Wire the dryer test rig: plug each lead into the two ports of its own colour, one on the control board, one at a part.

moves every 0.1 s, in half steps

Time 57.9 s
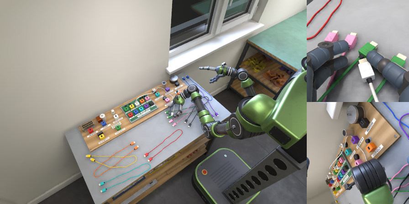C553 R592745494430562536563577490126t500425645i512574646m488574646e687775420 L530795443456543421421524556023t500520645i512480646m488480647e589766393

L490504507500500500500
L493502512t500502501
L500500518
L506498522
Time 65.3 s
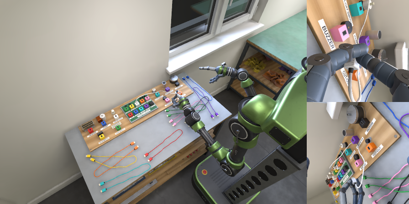C553 R591745494430562536563577490126t500425645i512574646m488574646e687775420 L533773462458552574501419558000t500505642i512504642m488481648e608774342

L500490513481524469500
L502490513479522470500
L502490514478520468500
L504488514477518469500
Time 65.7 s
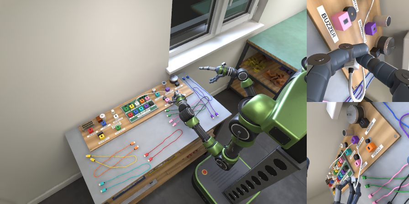C553 R591745494430562536563577490126t500425645i512574646m488574646e687775420 L534772464479566572496426567000t500505642i512504642m488481648e601775351

L504488514475516470500
L507490514473514471500
L507490514472512469500
L510490515472512469500
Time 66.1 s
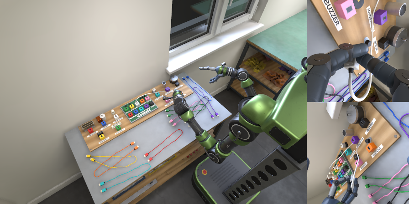C553 R591745494430562536563577490126t500425645i512574646m488574646e687775420 L535771467498579562490438578000t500505642i512504642m488481648e592775361

L512490516472510469500
L512492516473510471500
L515492517471510472500
L514490516471510472500
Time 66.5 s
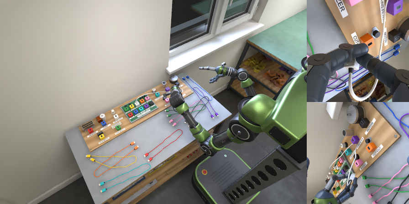C553 R591745494430562536563577490126t500425645i512574646m488574646e687775420 L537770469516586548486454588000t500505642i512504642m488481648e582772372

L514490516471508472500
L512488512475506474500
L511488508476506478500
L510490506481504483500
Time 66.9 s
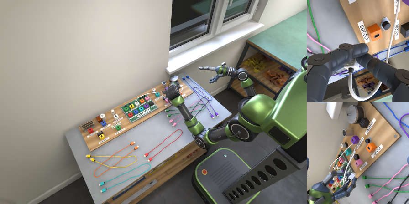C553 R591745494430562536563577490126t500425645i512574646m488574646e687775420 L540769471531589533484471594000t500505642i512504642m488481648e575768381

L508492503485504487500
hold
hold
L504498498
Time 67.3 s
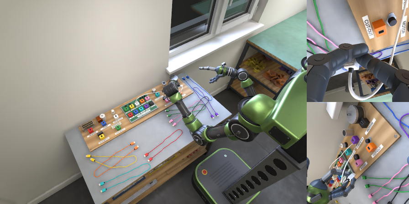C553 R591745494430562536563577490126t500425645i512574646m488574646e687775420 L541768472537589526484478596000t500505642i512504642m488481648e572766384

hold
L502498499
hold
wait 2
B500505500
